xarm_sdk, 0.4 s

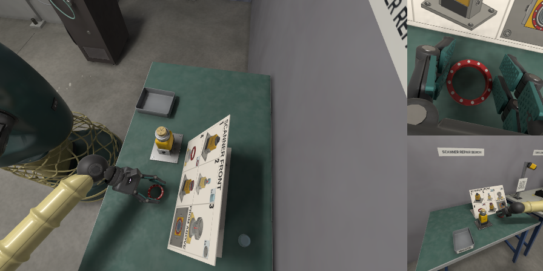R 645 -441 55, 70 -25 -67, -35 -94 -1, 58. Camera 792 -607 813, 7 44 -89, 99 -12 2
arm.set_servo_cartesian([644.6, -440.6, 54.9, -179.2, -47.8, -21.1])
arm.set_gripper_position(438)

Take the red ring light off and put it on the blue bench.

arm.set_servo_cartesian([644.0, -443.7, 34.3, -179.8, -47.9, -21.3])
arm.set_gripper_position(348)
